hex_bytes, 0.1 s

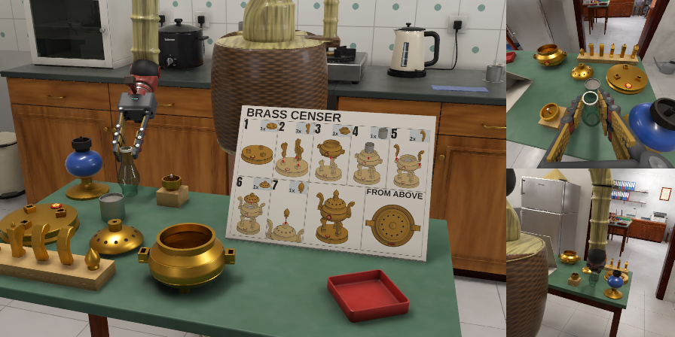R -319 421 1247, -6 57 -82, -100 1 8, 30. Camera 551, 0 35 94, 100 0 0

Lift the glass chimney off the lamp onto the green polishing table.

7DB7FF817800800800CE7
